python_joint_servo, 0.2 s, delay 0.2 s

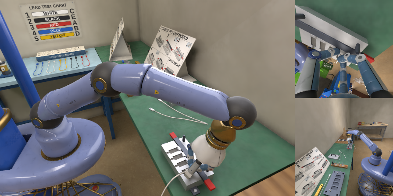R joints 23 52 -8 50 7 94 51, 547 -237 40, -24 14 -96, 15 -97 -18, 19, tips 0 -20 143, -8 -5 131, -20 10 144. Torso joints 427. Base. Camera 386 -556 532, 7 83 -55, 99 -11 -4
arm.servo_j([0.400, 0.913, -0.145, 0.877, 0.119, 1.643, 0.884])
arm.gripper.move(0.019)
arm.move_thumb(0.000, -0.020, 0.143)
arm.move_index(-0.008, -0.005, 0.131)
arm.move_middle(-0.020, 0.010, 0.144)
torso.move(0.427)
base.move(0.000, 0.000, 0.000)

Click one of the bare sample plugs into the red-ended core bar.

arm.servo_j([0.400, 0.914, -0.145, 0.875, 0.120, 1.643, 0.884])
arm.gripper.move(0.011)
arm.move_thumb(0.000, -0.018, 0.143)
arm.move_index(-0.008, -0.004, 0.131)
arm.move_middle(-0.010, 0.006, 0.146)
